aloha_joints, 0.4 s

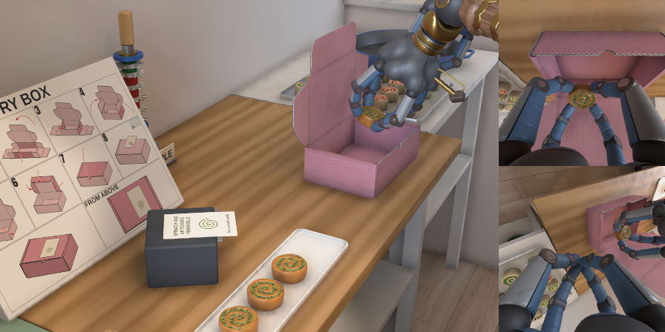R joints -5 1 30 100 33 -95 -51, 584 -304 157, 29 46 -84, 78 39 49, 12, tips 0 -18 177, 8 -1 176, -2 14 176, -11 -3 176. L joints -70 9 34 87 -23 -68 -8, 617 -110 112, 52 -3 -86, -57 74 -37, 50, tips 0 36 178, 36 0 178, 0 -34 179, -35 1 179. Torso joints 625. Base. Camera 158 1192 647, 45 -78 -43, -87 -50 -1
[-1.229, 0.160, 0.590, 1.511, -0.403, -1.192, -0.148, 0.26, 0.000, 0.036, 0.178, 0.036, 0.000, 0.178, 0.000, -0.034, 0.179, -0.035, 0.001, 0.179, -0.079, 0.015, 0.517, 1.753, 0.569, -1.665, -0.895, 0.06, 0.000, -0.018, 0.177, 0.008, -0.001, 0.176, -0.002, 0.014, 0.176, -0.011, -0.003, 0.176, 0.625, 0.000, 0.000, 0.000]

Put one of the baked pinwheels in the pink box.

[-1.184, 0.199, 0.592, 1.374, -0.423, -1.082, -0.148, 0.18, 0.000, 0.031, 0.176, 0.030, 0.001, 0.176, -0.001, -0.027, 0.176, -0.027, 0.000, 0.176, -0.079, 0.015, 0.517, 1.753, 0.569, -1.665, -0.895, 0.00, 0.000, 0.000, 0.167, -0.016, -0.002, 0.160, -0.001, -0.011, 0.160, 0.014, -0.002, 0.160, 0.625, 0.000, 0.000, 0.000]
